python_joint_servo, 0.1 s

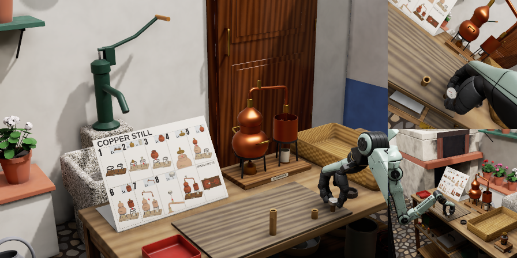R joints -34 -1 125 9 -89 -13, 425 290 892, 0 -1 -100, 66 76 -1, 28, tips 20 31 148, 31 79 150, 8 79 150, -13 49 80. Torso joints 653. Base. Camera -1153 192 1706, 88 32 -34, 33 -94 -3
arm.servo_j([-0.587, -0.012, 2.186, 0.156, -1.553, -0.222])
arm.gripper.move(0.028)
arm.move_thumb(0.020, 0.031, 0.148)
arm.move_index(0.031, 0.079, 0.150)
arm.move_middle(0.008, 0.079, 0.150)
arm.move_ring(-0.013, 0.049, 0.080)
torso.move(0.653)
base.move(0.000, 0.000, 0.000)

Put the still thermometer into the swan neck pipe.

arm.servo_j([-0.588, -0.008, 2.194, 0.156, -1.564, -0.219])
arm.gripper.move(0.012)
arm.move_thumb(0.021, 0.041, 0.146)
arm.move_index(0.030, 0.075, 0.149)
arm.move_middle(0.008, 0.075, 0.149)
arm.move_ring(-0.013, 0.049, 0.076)
